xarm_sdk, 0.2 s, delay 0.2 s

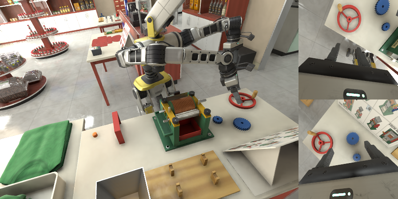R 525 150 186, 38 32 -87, 63 -77 0, 96. L 343 329 232, 21 1 -98, 4 -100 0, 50. Base. Camera 822 -464 661, -70 33 -63, 50 86 -11
right.set_servo_cartesian([524.6, 149.8, 185.7, -179.9, -29.8, 39.3])
right.set_gripper_position(740)
left.set_servo_cartesian([343.3, 328.8, 232.5, 179.9, -11.8, 2.3])
left.set_gripper_position(387)
base.move(0.0, 0.0, 0.0)

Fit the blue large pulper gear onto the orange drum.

right.set_servo_cartesian([525.1, 148.0, 186.0, -179.8, -29.9, 39.3])
left.set_servo_cartesian([343.8, 327.0, 232.7, 179.9, -11.8, 2.3])
base.move(0.1, -0.1, 1.6)
